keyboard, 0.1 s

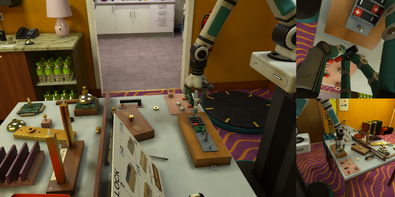R 225 559 1026, 0 100 1, -90 0 43, 13, tips 0 -13 145, 94 -31 143, 9 12 146, -9 12 146, -89 -29 145. Base. Camera 662, 0 47 88, 100 1 0

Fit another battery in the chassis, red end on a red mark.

> a1 r1 s10 e8 x13
